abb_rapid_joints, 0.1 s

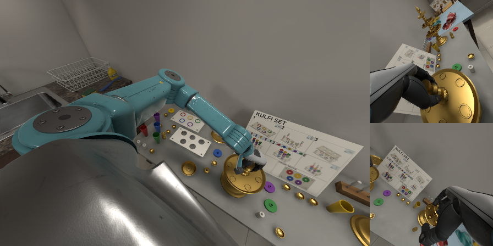R joints 54 84 -35 126 79 -73 29, 406 -350 413, 0 0 -100, 98 20 0, 34, tips 15 13 110, 15 81 111, 6 43 75. L joints 79 32 -106 110 39 -49 57, 423 41 185, 0 1 -100, -74 67 1, 20, tips 15 -29 124, 24 -63 125, 6 -65 125. Torso joints 460. Base. Head 48 47. Camera 81 60 696, 46 50 -73, 74 -67 0
T_ROB_R: MoveAbsJ [53.9,84.0,-35.1,125.5,79.1,-73.1,29.3], vmax, fine, tool0;
T_ROB_R: g_MoveTo 34.3;
T_ROB_R: Set_thumb [15.4,12.8,110.5];
T_ROB_R: Set_index [15.3,80.8,111.1];
T_ROB_R: Set_middle [6.3,43.4,74.7];
T_ROB_L: MoveAbsJ [79.1,32.0,-106.1,110.3,38.8,-48.5,57.0], vmax, fine, tool0;
T_ROB_L: g_MoveTo 19.8;
T_ROB_L: Set_thumb [15.2,-29.0,123.9];
T_ROB_L: Set_index [23.9,-62.6,125.2];
T_ROB_L: Set_middle [5.7,-64.9,124.9];
Set_torso [459.6];
Set_base [0.0,0.0,0.0];
Set_head [47.6,47.0];

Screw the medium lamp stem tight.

T_ROB_R: MoveAbsJ [53.8,84.2,-35.2,125.6,79.1,-72.9,29.3], vmax, fine, tool0;
T_ROB_R: g_MoveTo 34.2;
T_ROB_R: Set_thumb [15.3,12.3,109.7];
T_ROB_R: Set_index [15.3,81.3,111.6];
T_ROB_R: Set_middle [6.3,43.7,74.8];
T_ROB_L: MoveAbsJ [85.3,31.9,-112.7,105.9,54.1,-33.6,35.0], vmax, fine, tool0;
T_ROB_L: g_MoveTo 5.0;
T_ROB_L: Set_thumb [16.4,-43.6,119.3];
T_ROB_L: Set_index [23.0,-54.9,122.6];
T_ROB_L: Set_middle [5.7,-57.2,121.9];
Set_base [0.0,-0.1,0.0];
